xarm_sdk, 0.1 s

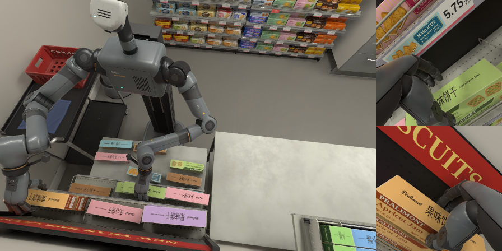R 700 -174 539, 13 1 -99, 99 7 13, 46, tips 16 14 124, 26 76 125, 6 76 125, -15 77 121. L 575 126 276, 7 -1 -100, -100 -1 -7, 67, tips 17 -5 124, 27 -88 125, 6 -88 125, -16 -88 121. Base. Camera 662 366 1254, -44 -7 -89, -18 98 1
right.set_servo_cartesian([699.6, -173.9, 538.8, 172.5, 0.2, 94.1])
right.set_gripper_position(406)
right.move_thumb(16.3, 13.6, 123.6)
right.move_index(26.2, 75.9, 124.8)
right.move_middle(5.6, 76.0, 124.6)
right.move_ring(-15.3, 76.7, 120.7)
left.set_servo_cartesian([575.1, 125.7, 276.3, -176.0, -0.3, -89.4])
left.set_gripper_position(589)
left.move_thumb(17.1, -5.0, 123.7)
left.move_index(27.3, -88.1, 124.7)
left.move_middle(5.6, -88.0, 124.7)
left.move_ring(-16.3, -88.2, 121.4)
base.move(0.0, 0.0, 0.0)

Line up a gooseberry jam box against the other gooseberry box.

right.set_servo_cartesian([702.1, -173.7, 527.5, 172.4, 0.2, 94.2])
right.set_gripper_position(277)
right.move_thumb(17.0, 29.7, 121.6)
right.move_index(25.3, 67.3, 123.5)
right.move_middle(5.6, 70.3, 123.6)
right.move_ring(-15.3, 74.7, 120.6)
left.set_servo_cartesian([579.8, 126.2, 254.1, -176.1, -0.4, -89.5])
left.set_gripper_position(489)
left.move_thumb(17.1, -13.0, 123.8)
left.move_index(26.3, -80.1, 124.7)
left.move_middle(5.6, -80.0, 124.7)
left.move_ring(-15.3, -80.2, 121.4)
base.move(0.1, 0.0, 0.0)
